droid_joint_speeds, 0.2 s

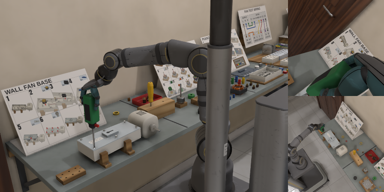R joints -42 -1 -24 102 -1 39 4, 491 154 257, 5 6 -100, 96 26 6, 37, tips 17 13 104, 17 63 105, 2 62 105. Torso joints 459. Base. Camera -447 729 703, 69 -62 -36, -68 -73 -5

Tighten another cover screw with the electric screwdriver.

[0.02, -0.03, -0.01, -0.03, 0.12, 0.05, -0.21, 0.73, -0.008, -0.009, 0.006, 0.001, 0.004, 0.005, 0.000, 0.000, 0.000, 0.000, 0.000, 0.000, 0.00]
